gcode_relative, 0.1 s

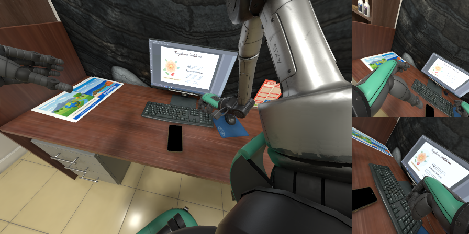R 431 -435 140, 39 -1 -92, 92 -3 39, 0, tips 21 44 80, 17 47 124, 6 44 74, -10 40 66, -22 39 59. L 481 14 389, 11 -86 -50, -99 -9 -7, 96, tips 15 12 123, 21 -106 124, 4 -106 125, -13 -107 122, -28 -104 102. Camera 137 -49 525, 56 -45 -70, -56 -83 9

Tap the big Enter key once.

T1 M100 (thumb) -0.4 0.4 6.4
T1 M100 (index) -0.8 8.2 1.1
T1 M100 (middle) 0.0 -0.1 3.4
T1 M100 (ring) 0.0 0.0 1.1
